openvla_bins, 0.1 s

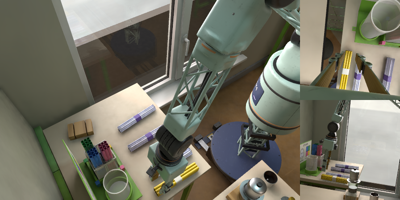R 37 336 934, -10 66 74, -55 -66 51, 50. Base. Camera 1802, -1 -62 -79

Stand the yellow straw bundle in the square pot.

129 131 131 132 134 126 72 128 128 128
